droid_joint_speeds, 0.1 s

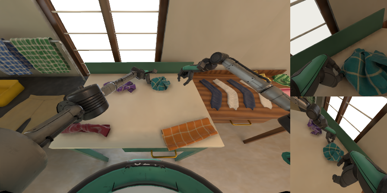R joints 56 52 -53 82 85 -59 -14, 565 -237 976, -10 14 -99, 82 57 0, 17, tips 15 25 124, 15 70 126, 6 43 74, -10 40 66, -21 39 60. L joints 65 -3 -70 28 49 -30 36, 687 -30 870, 8 -28 -96, -99 9 -11, 0, tips 16 -39 123, 16 -55 124, 7 -45 63, -10 -43 56, -22 -42 51. Torso joints 341. Base. Head 0 48. Camera 96 0 1393, 64 0 -77, 0 -100 0

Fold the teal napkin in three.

[0.00, 0.00, 0.00, 0.01, -0.01, 0.00, 0.02, 0.82, 0.000, 0.000, 0.000, 0.000, 0.000, 0.000, 0.000, 0.000, 0.000, 0.000, 0.000, 0.000, 0.000, 0.000, 0.000, -0.09, 0.66, -0.19, 1.26, -0.67, -0.28, 0.95, 1.00, 0.000, 0.000, 0.000, 0.000, 0.000, 0.000, 0.000, 0.000, 0.000, 0.000, 0.000, 0.000, 0.000, 0.000, 0.000, 0.000, 0.000, 0.000, 0.00, 0.00, 0.00]
